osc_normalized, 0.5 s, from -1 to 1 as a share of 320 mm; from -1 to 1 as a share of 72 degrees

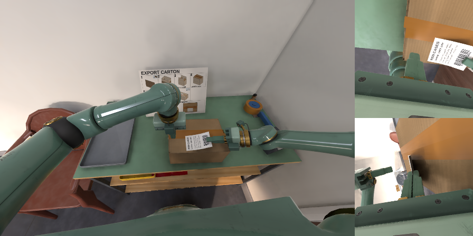R 372 -183 166, 29 86 -41, -3 -42 -91, 0. L 393 -23 203, -1 -8 -100, -13 -99 8, 0. Base. Head -7 50. Camera 128 -10 632, 64 -8 -77, -12 -99 0

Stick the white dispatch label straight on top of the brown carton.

[0.000, -0.003, -0.030, -0.117, 0.010, 0.000, 1.00, -0.031, -0.195, -0.100, 0.060, -0.006, 0.035, 1.00, 0.000, 0.000, 0.000, 0.000, 0.000]
